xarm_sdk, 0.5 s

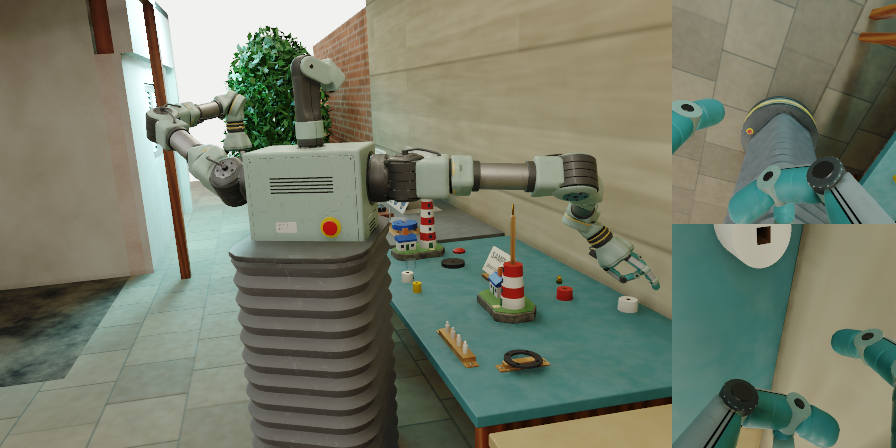R 306 -785 98, -7 -64 -76, -2 -76 64, 65, tips 0 27 108, 41 23 147, -41 23 147. L 477 400 385, -1 0 -100, 96 -28 -1, 77, tips 0 -26 107, 49 -28 147, -49 -28 146. Base. Camera -1207 -403 643, 93 27 -23, 26 -96 -7
right.set_servo_cartesian([305.5, -784.7, 98.4, 139.8, 2.0, -3.5])
right.set_gripper_position(386)
right.move_thumb(0.0, 26.8, 107.6)
right.move_index(40.8, 23.2, 146.8)
right.move_middle(-40.9, 23.1, 147.0)
left.set_servo_cartesian([476.9, 400.1, 385.2, -179.5, 0.1, 73.6])
left.set_gripper_position(458)
left.move_thumb(0.0, -26.4, 106.7)
left.move_index(48.8, -27.5, 146.7)
left.move_middle(-49.0, -28.2, 146.4)
base.move(0.0, 0.0, 0.0)

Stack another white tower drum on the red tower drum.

right.set_servo_cartesian([303.8, -783.5, 100.0, 139.8, 1.9, -3.5])
right.set_gripper_position(387)
right.move_thumb(0.0, 27.2, 106.9)
right.move_index(40.8, 23.5, 146.3)
right.move_middle(-41.1, 22.8, 147.3)
left.set_servo_cartesian([475.0, 402.0, 385.6, -179.6, 0.1, 73.6])
left.set_gripper_position(459)
left.move_thumb(0.0, -26.4, 104.2)
left.move_index(48.6, -27.5, 146.6)
left.move_middle(-48.8, -28.2, 146.3)
base.move(50.6, 23.0, 2.2)
